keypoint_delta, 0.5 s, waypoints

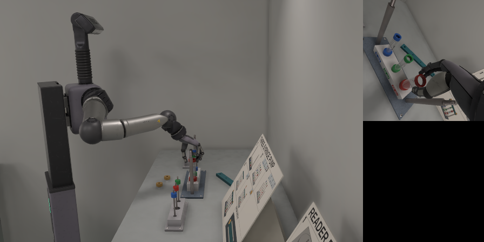R 21 473 1434, -3 100 0, 98 2 21, 32, tips 12 17 105, 20 62 105, 5 62 105, -8 33 54. Base. Camera 604, -1 21 98, 100 4 0

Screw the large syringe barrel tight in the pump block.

R499499500548501454463498544t500501500i500499500m500500500r500500500 B500500500
